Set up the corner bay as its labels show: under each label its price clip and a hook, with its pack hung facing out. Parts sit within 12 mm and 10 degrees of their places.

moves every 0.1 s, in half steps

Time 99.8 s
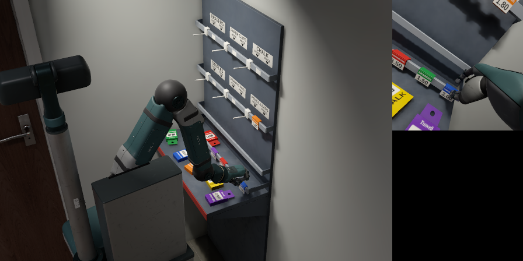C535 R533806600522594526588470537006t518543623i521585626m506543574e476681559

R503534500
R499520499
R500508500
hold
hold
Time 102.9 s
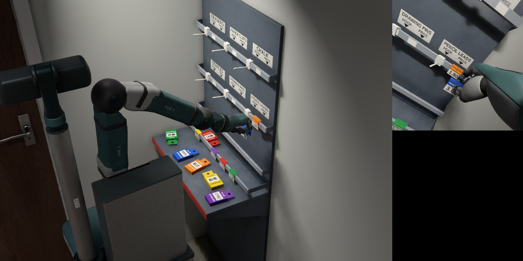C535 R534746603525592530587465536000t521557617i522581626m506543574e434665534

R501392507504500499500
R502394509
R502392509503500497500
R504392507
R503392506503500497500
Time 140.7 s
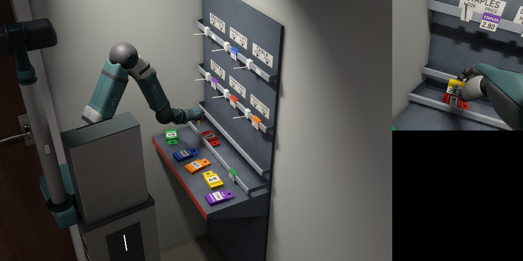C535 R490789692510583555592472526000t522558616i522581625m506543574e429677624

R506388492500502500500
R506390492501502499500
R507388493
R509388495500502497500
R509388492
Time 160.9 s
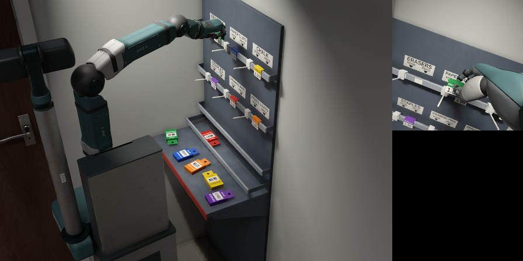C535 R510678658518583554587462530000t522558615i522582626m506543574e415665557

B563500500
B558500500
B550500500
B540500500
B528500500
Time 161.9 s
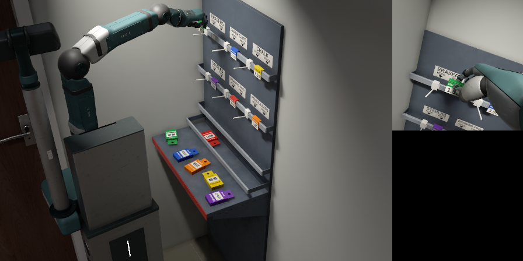C535 R496678683518583554587462530000t522558615i522582626m506543574e399665585

hold
hold
hold
hold
R516510509
R533520519500502500500
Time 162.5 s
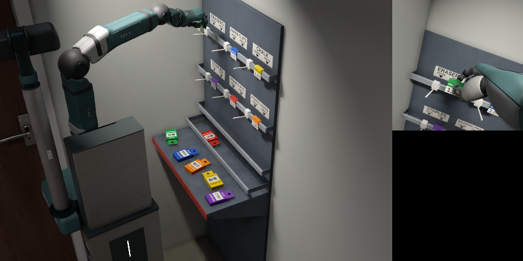C535 R497679683518583553587462530000t522558615i522582626m506543574e399665586

R543526524
R537522520500502500500
R522514510
hold
hold
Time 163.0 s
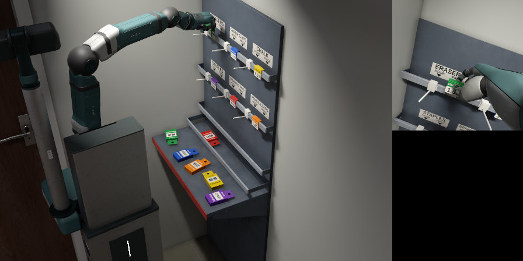C535 R504684688519583553588462529000t522558615i522582626m506543574e405665591

hold
R507508505506502495500
R515514508512502489500
R518514508
R515510508
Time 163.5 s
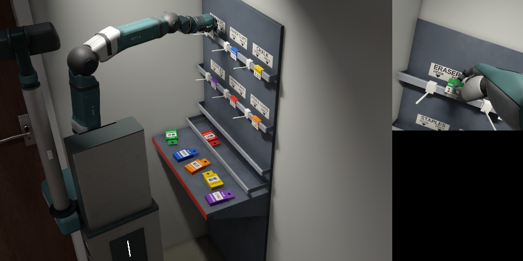C535 R507685689523579557586456526000t522558615i522582626m506543574e405665591

R511506506
R508506503
R503510500501500499500
R500518500
R500522500
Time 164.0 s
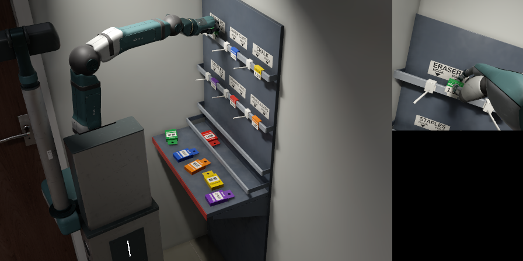C535 R508688690524578557586456525000t522558615i522582626m506543574e406665592

R500526500
R500522500
R500518500
R500510500
hold
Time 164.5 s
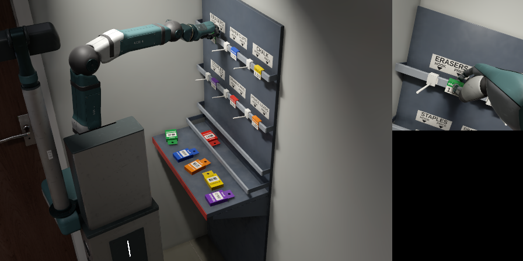C535 R508693690524578557586456525000t522558615i522582626m506543574e406665592

hold
hold
Rt498500501i500507500
Rt497502500
Ri499507500
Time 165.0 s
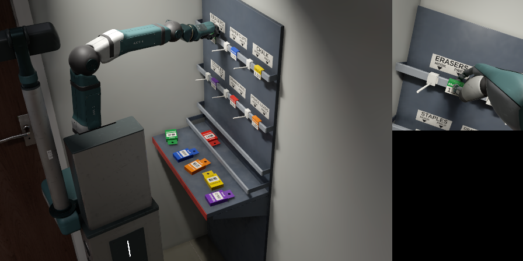C535 R508693690524578557586456525000t521559616i522587626m506543574e406665592

Rt499501500i500506499
Rt499499501i500503500
Rt499498501
Rt499497501i500499500
Rt501498500
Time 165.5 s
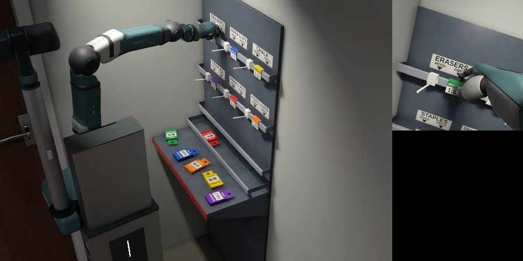C535 R508693690524578557586456525000t520557617i522592626m506543574e406665592

Rt501497501
Rt502496501
Rt501499500
Rt500503498
Rt499504499i500501500
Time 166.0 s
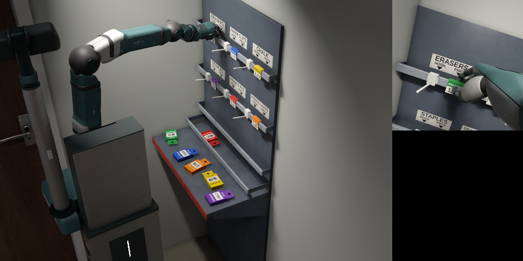C535 R508693690523578557586456525000t521556617i522591626m506543574e406665592

R499498499
R496496498
R496486498t500502499
R495478497t500501499
R482472492499498501500
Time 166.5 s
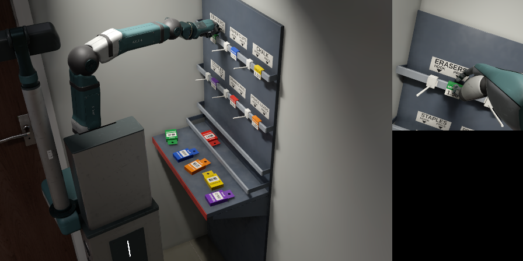C535 R507690689523579557586456525000t521558616i522592626m506543574e405665591

R470474487
R474482489499498501500
hold
Rt500499500
Rt500498501
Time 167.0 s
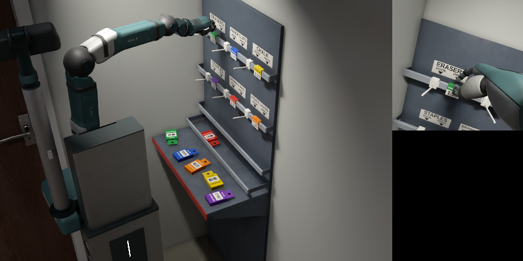C535 R503687687522579557586457527000t521558616i522592626m506543574e402665588

R492500497t498480507i495491500
R457508485499496501500t495454509i494497500
R424522472497494505500i495499500
R416548476497494508500t497468502
R431576489497494511500t498484499
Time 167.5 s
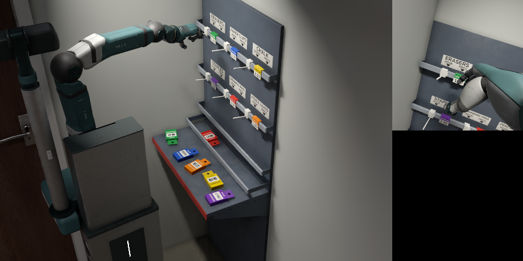C535 R488694683517581557587461531041t516510625i515588626m506543574e394665581

R454600509498494513500
R468608518498496513500
R472608520498496513500t500498500
R475608520498496513500t500499500
R475610520498498513500
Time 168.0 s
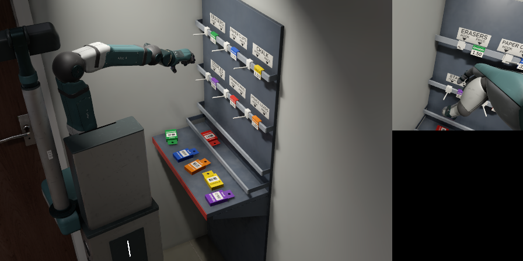C535 R480722687506583556589471534047t515504624i515589626m506543574e395665581

R475610520499498511500
R472610520499498511500
R474610518498498513500
R475608520497498511500
R475610520498498510500
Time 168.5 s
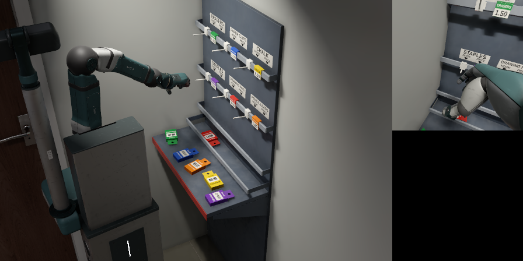C535 R473751692496584554591480536047t515505624i515589626m506543574e404665591

R475608520498498510500
R472610520498498510500
R474610518497498511500
R475608520497498511500
R475610520497498511500
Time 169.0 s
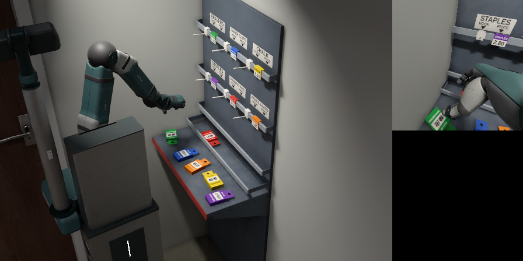C535 R466780696487584552592490539047t515505624i515589626m506543574e417669610

R475608520498498510500
R474608518498498510500
R475604517498500510500
R479586516498500510500
R485562511
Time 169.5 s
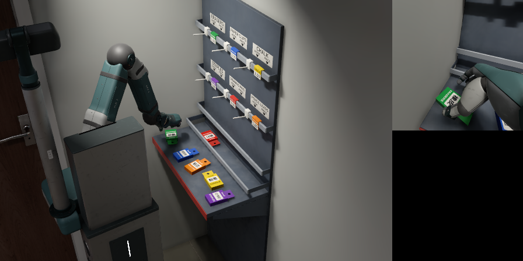C535 R460806701479584550592499539047t515505624i515589626m506543574e428682631

R491534505500500503500
R496514501499500501500
R499502501
hold
hold
hold
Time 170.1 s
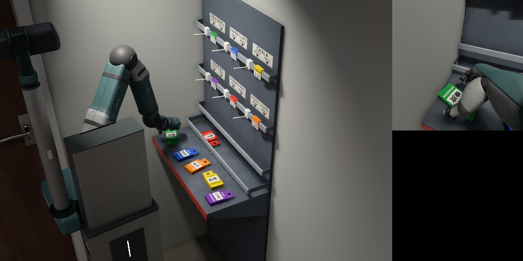C535 R459809701478584550592500540047t515505624i515589626m506543574e429685634

R508516503
R515534505
R512542505
R507536502
R501522499500500500500
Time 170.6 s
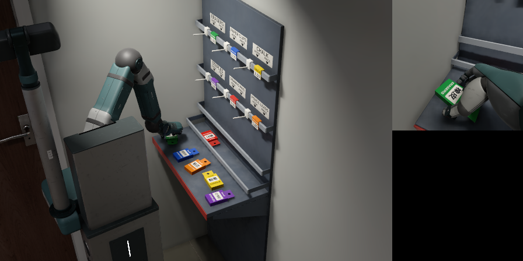C535 R461817702479584549592500539047t515505624i515589626m506543574e433690639

hold
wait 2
R500500500t500505500i500496500
hold
Rt500505500
Rt500504500i500496500
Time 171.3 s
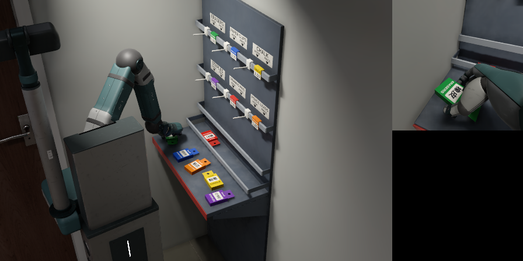C535 R461818702479584550592500539040t515509624i515585626m506543574e433691640

Rt500504500i500496500
Rt500504500i500496500
Rt500504500i500496500
Rt500501500i500499500
Rt500505500i500494500m500500498
Rt501510499i501489499m500500497
Rt501512499i501487499m500500497
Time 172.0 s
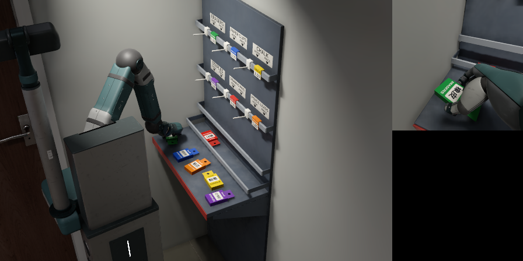C535 R461818702479584550592500539034t515513624i515580626m506544573e433691640

Rt501515498i501486498m500500497
Ri501486498m500500497
Rm500500497
Rm500500497
R499486499
R496464498m500500497
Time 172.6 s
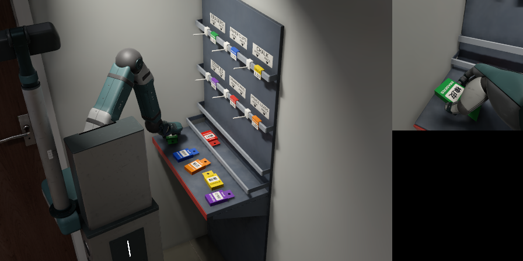C535 R461816702479584549592500539032t515514624i515579626m506544567e433690639

R495442497497494494500
R495430494494486487500m500500497
R500418497487476477500
R508406500482466465500
R514398504480460459500m500501499
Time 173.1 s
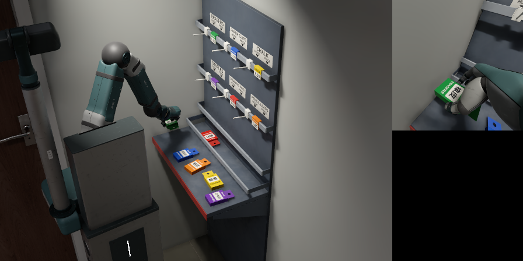C535 R462795701488592537581487557032t515514624i515579626m506544563e424678626

R517398504477460459500
R517398504477460459500
R517398504478460458500
R517400501478460458500
R518400502475460458500
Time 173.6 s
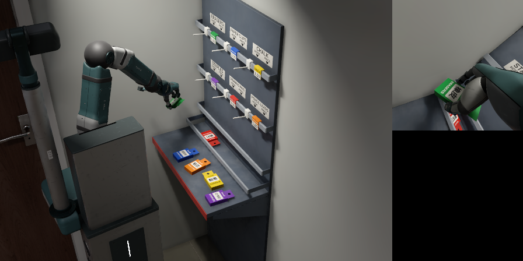C535 R468769701515597518547477585033t515514624i515579626m506545563e414669609

R517400504475460458500
R515402502478460458500
R516402499477460456500
R516404499475460458500
R517404501475462458500
